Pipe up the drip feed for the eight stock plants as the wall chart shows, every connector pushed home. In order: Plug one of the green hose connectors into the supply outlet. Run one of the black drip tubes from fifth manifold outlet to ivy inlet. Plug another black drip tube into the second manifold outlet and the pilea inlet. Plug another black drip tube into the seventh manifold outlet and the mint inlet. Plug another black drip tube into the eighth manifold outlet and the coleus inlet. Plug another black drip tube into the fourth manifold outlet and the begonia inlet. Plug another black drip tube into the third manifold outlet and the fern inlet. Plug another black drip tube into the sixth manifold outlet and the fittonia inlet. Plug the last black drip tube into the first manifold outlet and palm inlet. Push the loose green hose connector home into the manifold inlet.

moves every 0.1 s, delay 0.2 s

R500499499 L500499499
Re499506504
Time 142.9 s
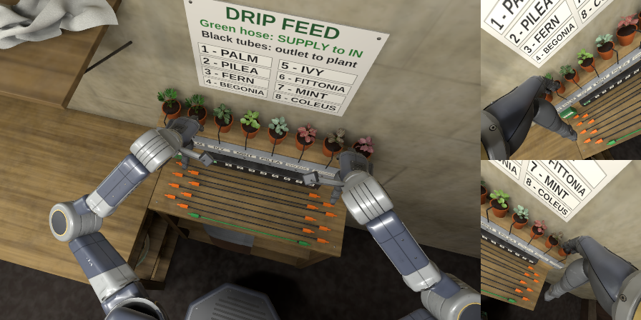C568 R562695318500600500529500596096t515488623i521606624m504606625r487607622l472604602e607679245 L469704344500600500471500404096t515512623i521394624m504394625r487393622l472396602e402698292

Re497513509
R500500498e496519512
Re496512509
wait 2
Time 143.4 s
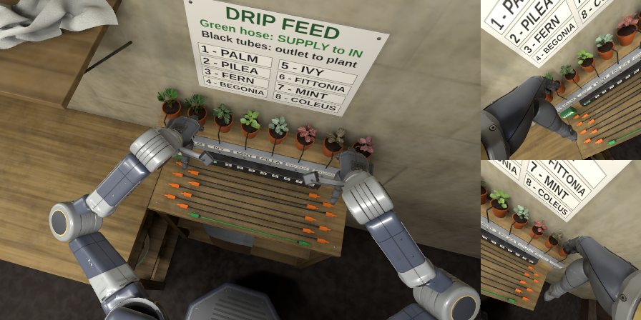C568 R562695318500600500529500596096t515488623i521606624m504606625r487607622l472604602e606684249 L469704344500600500471500404096t515512623i521394624m504394625r487393622l472396602e402697292

hold
B496502501
R500500499 B485508502
B472515504
B460520506
B453523508
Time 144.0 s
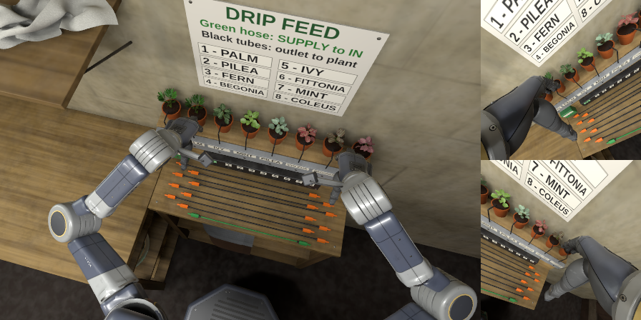C568 R560696317500600499529501596096t515488623i521606624m504606625r487607622l472604602e603684247 L467704343499600499471499404096t515512623i521394624m504394625r487393622l472396602e400697290

B451524509
B455523508
B463519506
B474513504
B488506502
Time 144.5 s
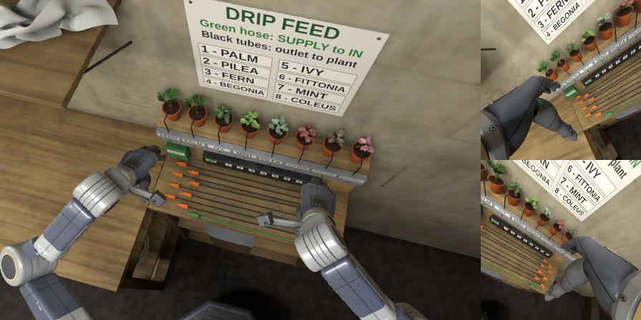C568 R534694295500600500526500597096t515488623i521606624m504606625r487607622l472604602e580684228 L440703318500600500474500403096t515512623i521394624m504394625r487393622l472396602e375698264

hold
hold
hold
hold
hold
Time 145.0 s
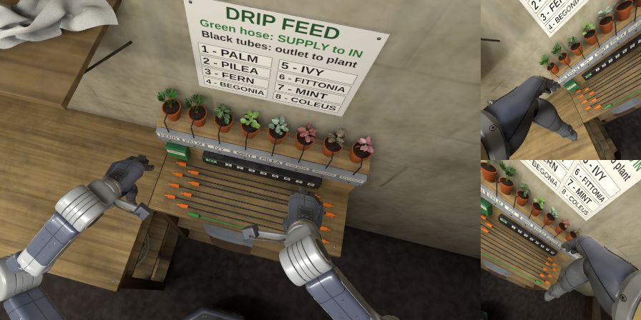C568 R532696293500600500525500597096t515488623i521606624m504606625r487607622l472604602e578684225 L438704316500600500475500403096t515512623i521394624m504394625r487393622l472396602e373697261

hold
hold
hold
hold
hold
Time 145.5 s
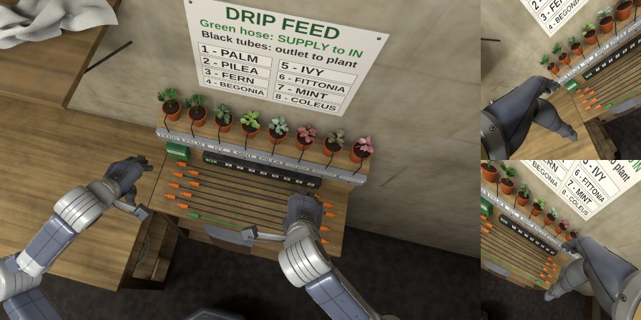C568 R531695292500600500525500597096t515488623i521606624m504606625r487607622l472604602e578684225 L437704315500600500475500403096t515512623i521394624m504394625r487393622l472396602e373698261

Li499500500m500504500
Li498500500m500524497r500516501l500505502
Li496500500m501550480r500544493l502529507
Li495500500m502554456r502562465l506558491
Lm502534457r503547448l507558463
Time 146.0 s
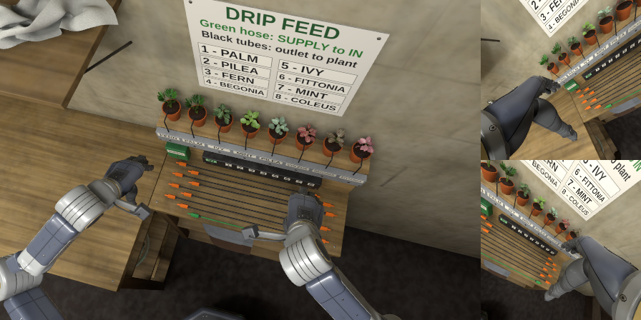C568 R531695292500600500525500597096t515488623i521606624m504606625r487607622l472604602e578684225 L437704315500600500475500403096t515512623i520394624m504402625r488397622l472397603e373698261

Lm501512474r502519458l505532455
Lr501503481l501507467
Lm500501495r500500497l500500490
Lr500500498l501500498
Ri499500500m500496500 Lr500500498l500500498
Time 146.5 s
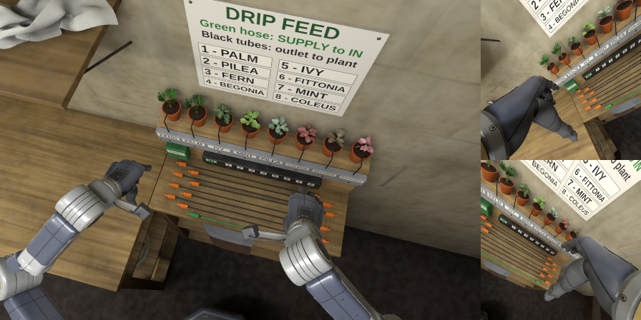C568 R531695293500600500525500597096t515488623i521606624m504606625r487607622l472604602e578684225 L437704315500600500475500403071t515512623i515396624m506456578r490459571l479461564e373698261

Ri497500500m500476497r500484501l500495502 Ll500499497
Ri496500500m501449480r500456492l502471507 Lr500500498l500500498
Ri495500500m502445456r502438465l506442491 Lr500500498l500500499
Rm502466457r503453448l507442463 Lr500500498
Rm501489474r502479458l505468455
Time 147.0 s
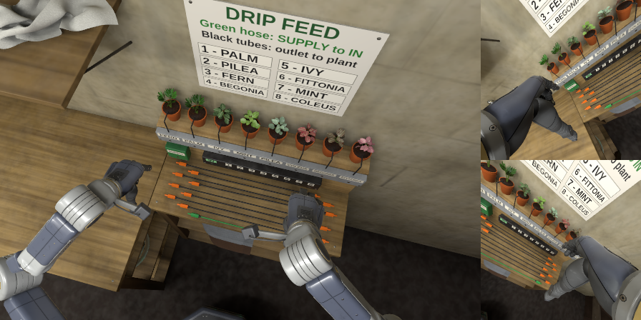C568 R531695293500600500525500597083t515488623i518605624m505566614r487574619l473585608e578684225 L437704315500600500475500403071t515512623i515396624m506456574r490460568l479461560e373698261

Rm501497491l501493470
Rm500499495l500501487
Rr500500498
R501500499501499499500t500505502i500490502r500501497 L501500499501501500500t500495501i500505501
R502505500502493496500t500512502i500483502r500501497l500500499 L505503500504507502500t500488501i500512501
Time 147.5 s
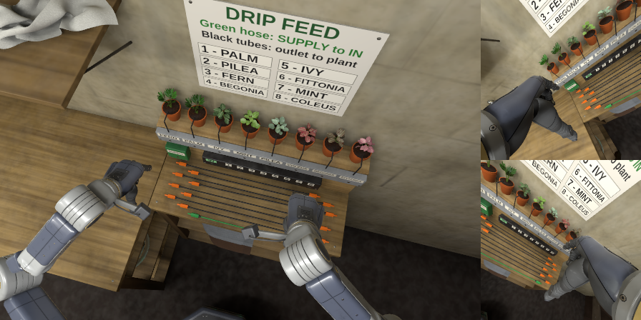C568 R531695293500600500525500597072t515488623i515605624m506543577r490539570l479539563e578684225 L437704315500600500475500403071t515512623i515396624m506456574r490460566l478461559e373698261

R503510501504488493500t500511501i500484501 L508507501507512504500t500487501i500512500
R505512502505486492500t500512500i500489500 L510508501509514505500t500487500i500507499
R505512502505485492500t500510500i500489500 L511508501509515505500t500488500i500508499
R504511502505485492500t500511500i500488500 L510508501508515505500t500487500i500512500
R504511502505485492500t500511500i500489500 L509509501508514504500t500487500i500512500
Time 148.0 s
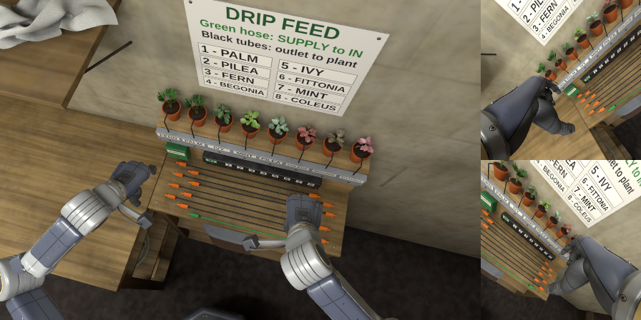C568 R533699294509599506510493599050t515501625i515587625m506543575r490540566l478539560e580688223 L440706316495599509460506409050t515498624i515410625m506456574r490460566l478461559e372701261

R505512502505486492500t500510500i500488500 L509509501509514504500t500489500i500512500
R505512502505486492500t500509500i500489500e508512488 L509509501509515505500t500491500i500512500e497510496
R505511502505485492500t500509500i500494500 L510508501508515505500t500492500i500511500
R504511502505485492500t500510500i500496500 L510509501508514504500t500492500i500505500
R504512502505486492500t500503499i500494499 L510509501509514504500t500501500i500502500
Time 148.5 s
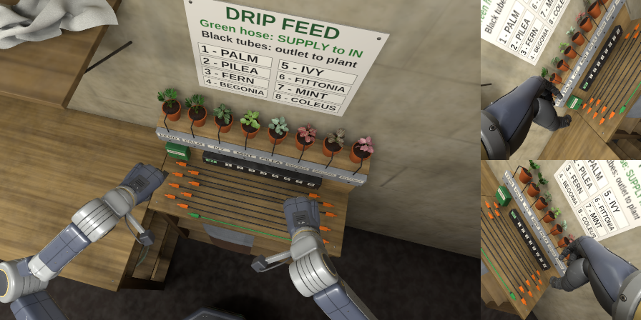C568 R536706296521596519480485597025t515517625i515569626m506543574r490540566l478539560e585696218 L445711319491596527435515425023t515480624i515428625m506456574r490460566l478461559e371707259

R505512502505486492500t501516496i503481494m500500497r500500497l501501498 L509509502509515505500t501490498i502513497m500500498r500500498l501499499
R505512502505485492500t500503499i500498499m500501500r500500499l501500500 L508508502508515505500t500497500i500502500m500499500r500500499l501500500
R505512502505485492500t501512497i501492497m500500499r500500498l500500499 L508508502508514504500t500490498i500508498m500500499r500500499l500500499
R505512502505486492500t499497502i498511503m500500502r500500501l500500501e504513488 L509509502508514504500t501482495i502514495m500500497r500500497l500500498
R505512502505486492500t500502500i500501500m500499500l500500499e504512487 L509510501509515504500t499502501i499496501m500500501r500500501l500500501
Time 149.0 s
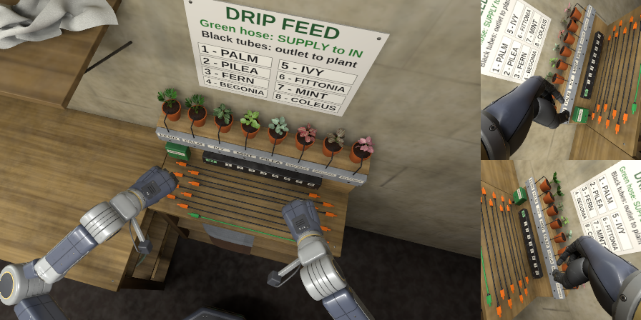C568 R538712299528590535451482585003t516532623i517554622m506544573r490540565l479539559e588704211 L450716321492590544416517449007t516470624i517440624m506456573r490460565l479461559e371713258

R505512502505485492500t499495502i499509502m500500501l500500501 L508509501509515504500m500500502
R505512502505485492500i499505501 L508509502508514505500t499511503m500500502r500500502
R506513502505486492500 L508509502508514505500e500505498
R506512502505486491500 L509509502508515504500
R505512502505485491500t500499500 L508509502508515504500
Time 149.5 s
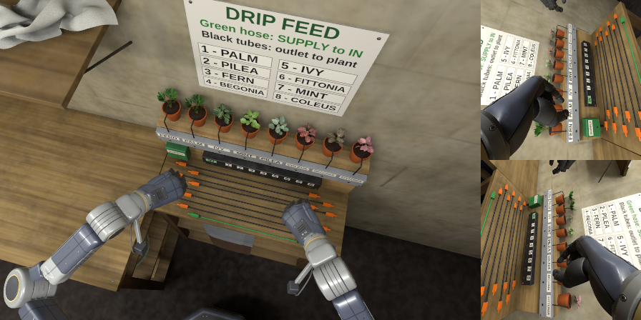C568 R541719301529581551427484566009t515530624i516563625m506544574r490540566l478539560e590712204 L455721323499581559404515477009t515470624i515436625m506456574r490460566l479461560e371719255

R506512502505485492500 L508509502509514505500
R506512502505485492500 L508509502509514505500
R506512502505486492500 L508509502508515505500
R506512503505486492500e499507496 L508509502508515504500
R505511502504486492500 L507508502508513504500
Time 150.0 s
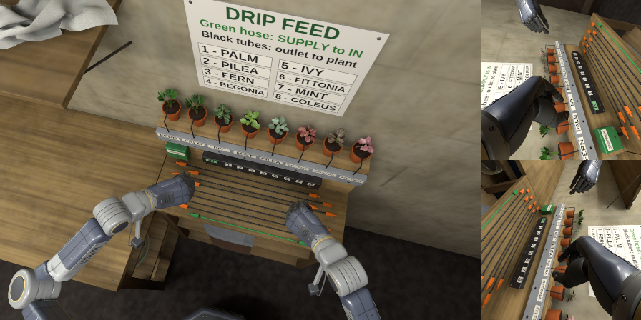C568 R544725304525571566410492542011t515528624i515565625m506544574r490540566l478539560e590719199 L461726325510571570400507506011t515472625i515435626m506456574r490460566l479461560e372723254

R503506501502492495500 L504505501505508503500
hold
hold
hold
hold
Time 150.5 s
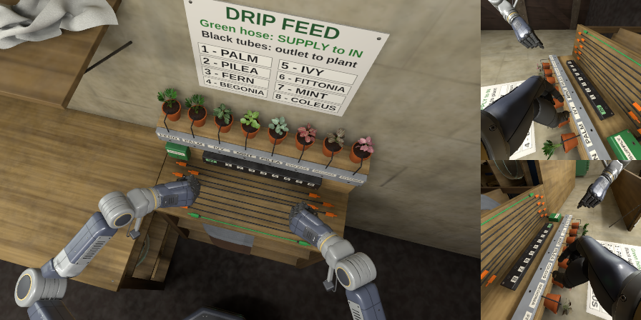C568 R546730305519565574403500525011t515528624i515565625m506544574r490540566l478539560e590722197 L464730327519564574403500525011t515472625i515435626m506456574r490460566l479461560e374726255

L499499499
R499499498 L499498498
R499499497
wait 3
R500500499 L499501499
R500505499e499506501 L499505499e499503500
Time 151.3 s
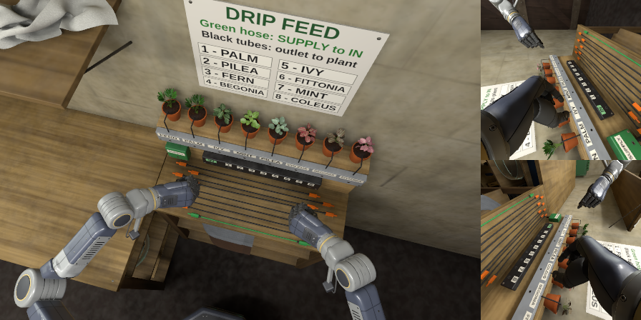C568 R546730305519565574403500525011t515528624i515565625m506544574r490540566l478539560e590722197 L464729326519564574403500525011t515472625i515435626m506456574r490460566l479461560e374726255

R500513499e499514501 L500512499e499511501
R500520499e499520501 L500520499e500519501
R500524500e499523501 L500525499e501524499
R500524499e499523500 L499524499e501524499
R499521499e499521501 L500521499e501521500
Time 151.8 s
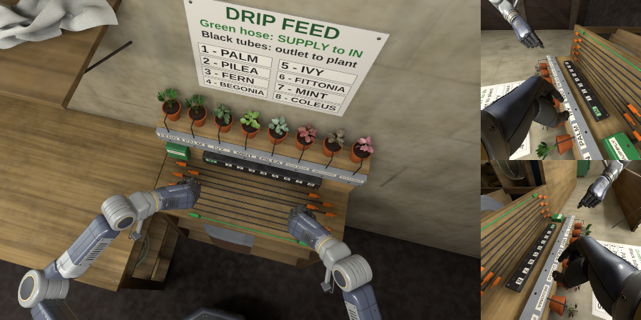C568 R546738305519565574403500525011t515528624i515565625m506544574r490540566l478539560e590730197 L464738326519564574403500525011t515472625i515435626m506456574r490460566l479461560e373733254

R499518499e500519501 L500518499e501519501
R500516499e500518502 L500517499e501518501
R500513499e501516502 L499513499e500516502
Re501509503 L500506499e500509503
hold
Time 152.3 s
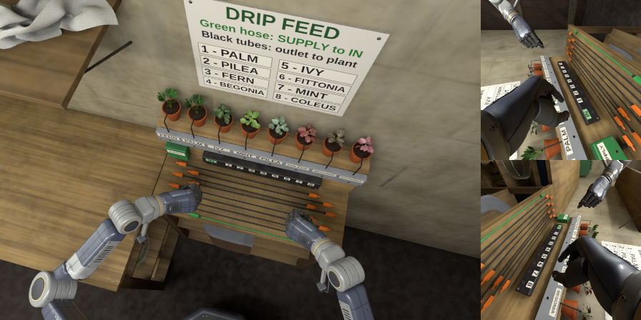C568 R546748305519565574403500525011t515528624i515565625m506544574r490540566l478539560e590739197 L464748326519564574403500525011t515472625i515435626m506456574r490460566l479461560e373742254

hold
hold
hold
hold
Le510514500
Le520527500
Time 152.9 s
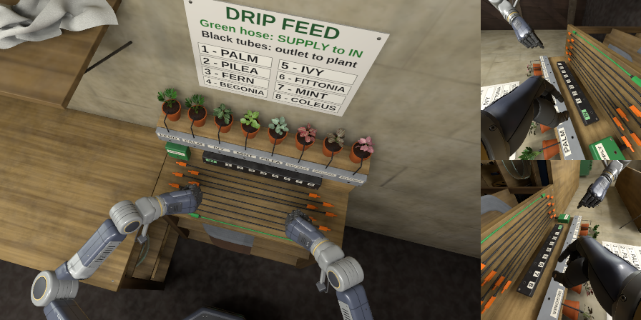C568 R546749305519565574403500525011t515528624i515565625m506544574r490540566l478539560e590741197 L464749326519564574403500525011t515472625i515435626m506456574r490460566l479461560e373744255

Le524530500
Le525528500
L500499499e527525500
Le528522499
Le528520499
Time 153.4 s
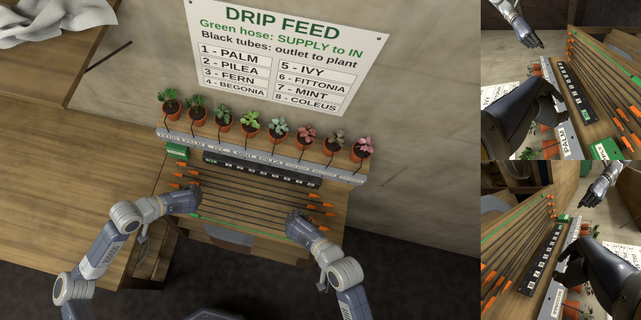C568 R546749305519565574403500525011t515528624i515565625m506544574r490540566l478539560e590741197 L464749326520564574403500525011t515472625i515435626m506456574r490460566l479461560e383757255

Le529518499
Le522512499
L499500499
hold
L499499499
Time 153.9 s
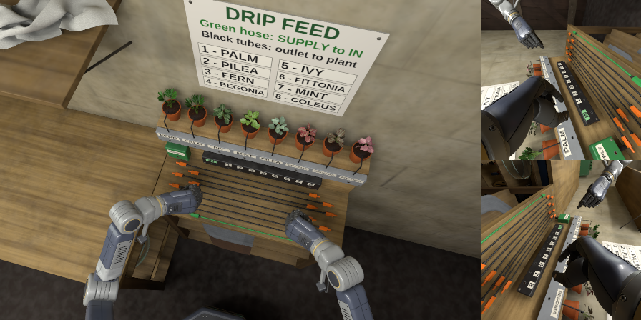C568 R546749305519565574403500525011t515528624i515565625m506544574r490540566l478539560e590741197 L464749326520564574403500525011t515472625i515435626m506456574r490460566l479461560e397767254

hold
hold
Re495511504
Re487525509
R499499499e481531513
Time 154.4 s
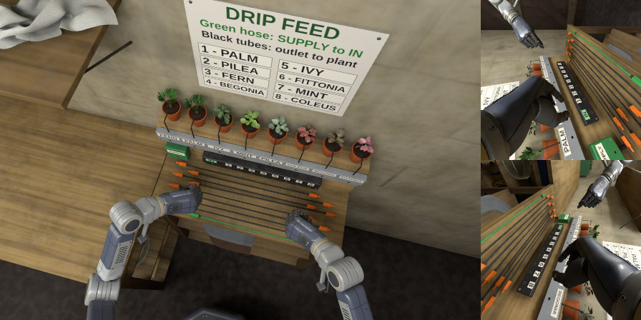C568 R546749305519565574403500525011t515528624i515565625m506544574r490540566l478539560e590741197 L464749326519564574403500525011t515472625i515435626m506456574r490460566l479461560e397767254

Re479531513
Re477528514
Re476525514
Re475523515
Re475520515
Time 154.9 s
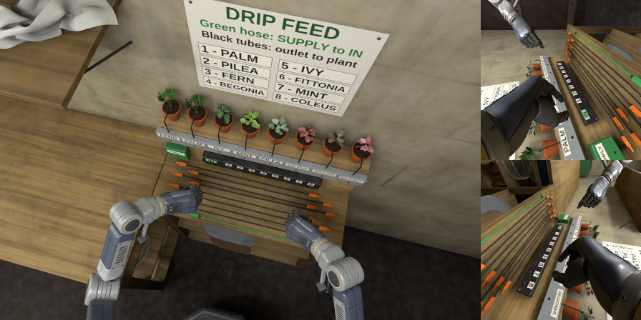C568 R546749305519565574403499525011t515528624i515565625m506544574r490540566l478539560e577759204 L464749326519564574403500525011t515472625i515435626m506456574r490460566l479461560e397767254

Re475517515
Re482511510
hold
hold
hold
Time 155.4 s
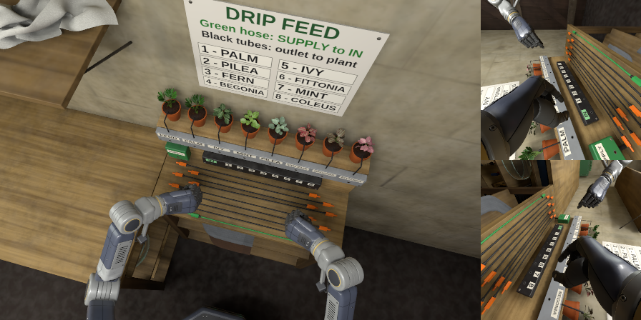C568 R546749305519565574403500525011t515528624i515565625m506544574r490540566l478539560e567767209 L464749326519564574403500525011t515472625i515435626m506456574r490460566l479461560e397767254

R502508496500504500500t500505500i500496500 L499508496500495500500t500494500i500505500
R504517493501509499500 L498517494500490500500
R504518492501513499500t500505500i500496500 L498518493501487500500t500497499i500502499
R504515492500515500500t500503499i500497499 L499515494501486500500t501491497i502509497m500500499r500500499l500500499
R503513493500516500500t501513496i502487496m500500498r500500498l501500498 L499512494501485499500t500499500i500501500m500500501r499500500l501500500
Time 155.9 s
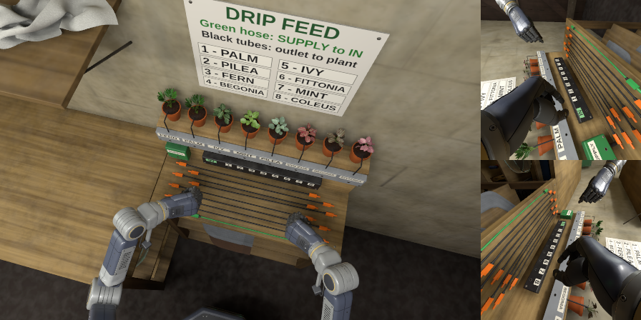C568 R548754303526564572406500534006t515532624i515562625m506544574r490540566l478539560e565770206 L463754325512564576401500516004t515467625i515439626m506456574r490460566l479461560e398770251

R502511495501516500500t500503499i500497499m500500499r500500501l501500500 L500511495501484499500t501493498i501507498m500500499r500500499l500500499
R501509495501517500500t501510497i502490497m500500498r500500498l501500498 L500510495501483500500t501485495i502514495m500500497r500500497l500500498
R502509495501518499500t499495502i499505502m500500501r500500501l500500501 L500509495500482500500t503478491i504521491l501500497
R503509495501517499500t500502499i500498499m500499500r500500499l500500499 L500509495501482500500t501485494i502513494m500500497r500500497l501499497
R503509495501517500500t500494502i499506502m500500502r500500501l500500501 L499510496501483500500t499508502i499492503m500500502r500500502l500500502
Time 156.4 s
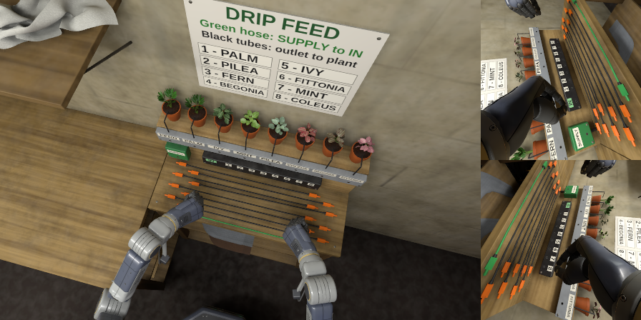C568 R550760300547563561421500562000t516541622i517553623m506544573r490540565l479539558e558778201 L462760323489563577401501485000t516458622i517448623m506456572r490460564l479461558e403778242

R503510495500518500500m500500501r500500501 L499510496501483500500r500500502
R502512494500518499500t500490502i499510502 L499511495501482500500t500512502i499488502l500500502
R503513493501517499500t500492501i499508501 L499513494501482500500t500510501i499490501m500500502r500500502l500500501
R504514492501517499500 L498515494501482500500i499493500
R505516492500518499500 L498517493501483500500
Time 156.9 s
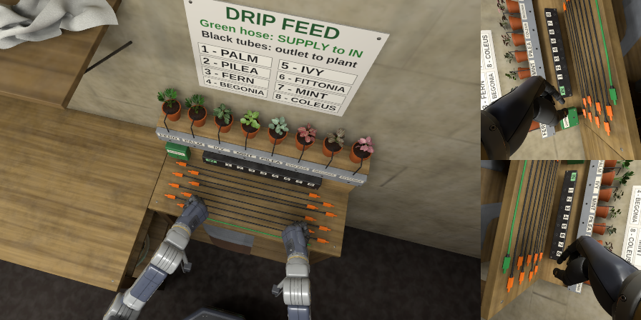C568 R553767296567563541449499586008t515531625i516563626m506544574r490540566l479539559e548784198 L460767320462563568414502450008t515469624i516437625m506456574r490460565l479461559e411783237

R505519491500518500500 L498518493501483500500
R505519491501517500500 L497519493500482501500
R505519490501517499500 L497518492500482500500
R505519490500518499500 L497518492501483500500
R505518491500518499500 L497519493501483500500
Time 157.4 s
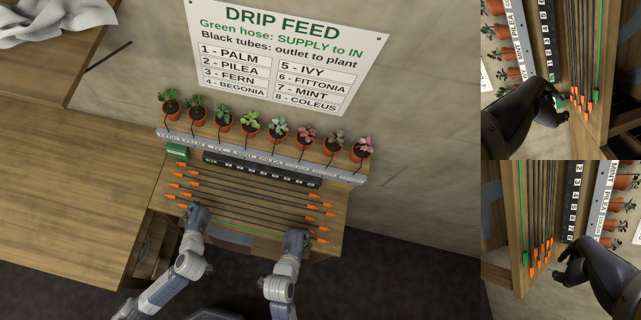C568 R556777292576562520476498597011t515529625i515565626m506544574r490540566l479539559e542786196 L459777316443562554433502426012t515472624i515434626m506456575r490460566l478461559e416785234

R505519494501517499500 L497520496501483500500
R505521497501516500500 L498521499501483500500
R505524502501516500500 L500523503501484500500
R504523507501514499500 L502523506500486500500
R502514505500509500500 L501514505500492500500
